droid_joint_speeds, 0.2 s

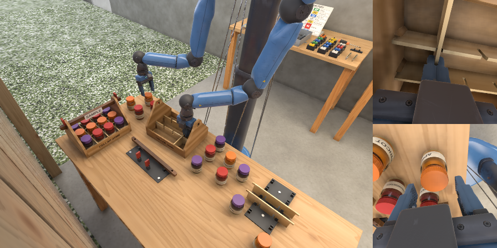R joints 47 0 97 7 -104 43, 322 -438 929, 0 18 -98, -100 -1 0, 68. L joints -40 7 79 0 -86 47, 381 -41 875, 0 0 -100, 11 -99 0, 4. Torso joints 845. Base. Camera 996 540 1759, -53 -50 -69, -69 72 1

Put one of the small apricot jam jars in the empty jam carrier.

[-0.03, 0.02, -0.27, -0.05, 0.24, 0.00, 0.38, -0.01, 0.00, -0.02, 0.00, 0.02, 0.01, 1.00, 0.000, 0.000, 0.000, 0.00]
